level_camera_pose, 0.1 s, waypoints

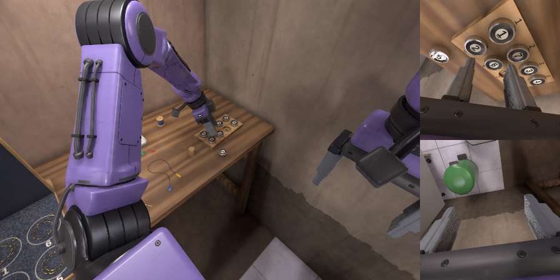R 211 262 144, 0 100 0, -67 0 74, 94. L 12 510 576, 42 91 0, 0 0 100, 43. Camera 1387, 0 71 71, 100 0 0
R553565286500600500433500574094 L503628394542591500500500600043

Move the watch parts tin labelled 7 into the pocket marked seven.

R553566286 L503629402542591500499500600043
